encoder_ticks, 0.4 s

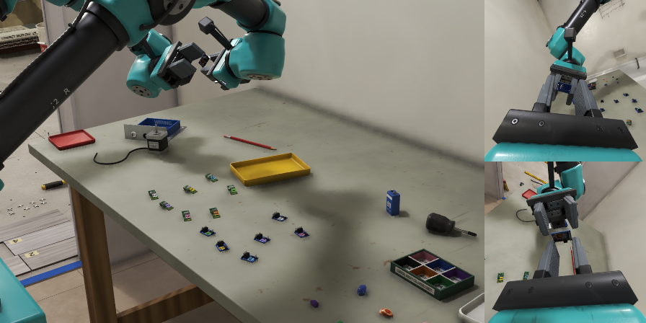R joints -18 56 69 65 57 27, 699 141 258, 1 96 -29, 75 19 64, 25. L joints 14 49 82 88 96 8, 668 183 276, 14 -91 39, -74 -35 -57, 36. Camera -104 -1167 660, 51 77 -38, 82 -57 -4
1849,2681,2832,2788,2698,2354,25,2202,2609,2980,3054,3143,2134,36

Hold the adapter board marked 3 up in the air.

1849,2681,2832,2788,2699,2354,22,2184,2612,2975,3062,3138,2135,36
